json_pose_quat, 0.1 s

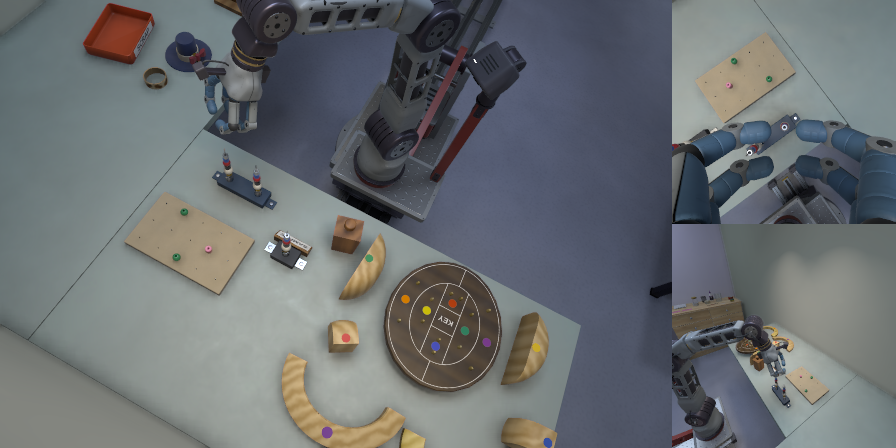R 695 -279 1049, 32 -22 -92, -57 -82 0, 20, tips 18 -18 130, 18 18 130, -18 18 131, -18 -18 131. Base. Camera 1119 85 1781, -41 -8 -91, -45 89 12
{"arm": {"position": [0.695, -0.279, 1.049], "rotation": [0.058, 0.935, -0.293, 0.191], "gripper": 0.020, "thumb": [0.018, -0.018, 0.130], "index": [0.018, 0.018, 0.130], "middle": [-0.018, 0.018, 0.131], "ring": [-0.018, -0.018, 0.131]}, "base": [0.000, 0.000, 0.000]}

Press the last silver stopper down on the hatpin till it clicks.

{"done": true}
